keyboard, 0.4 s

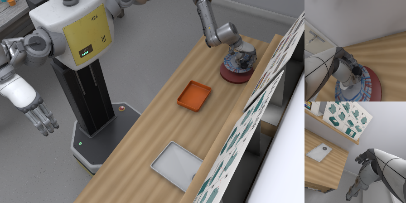R -379 691 511, 0 100 0, 73 0 -68, 104, tips 9 -10 133, 25 112 135, 7 113 135, -11 113 131. L 387 1091 1071, -1 100 1, -100 -1 -7, 27, tips 15 -29 134, 26 -72 136, 7 -73 136, -11 -66 131. Base. Camera 1187, -6 78 62, 100 7 0

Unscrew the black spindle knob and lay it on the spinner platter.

L> f2 x15 thumb 1 -5 -1 index 0 1 0
